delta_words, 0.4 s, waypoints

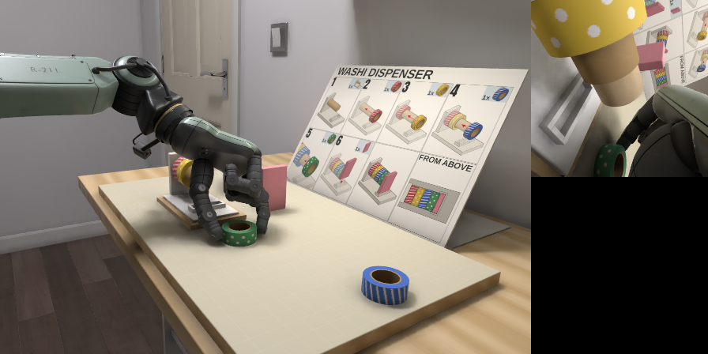R -32 225 549, 25 76 -60, 92 0 39, 31, tips 19 20 149, 19 88 150, 8 54 76, -13 52 68. Camera 263, 1 27 96, 100 -3 0

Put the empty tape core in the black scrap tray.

R up 1 tipaway 1 open 13t500492500i500511500m500498510r500496509
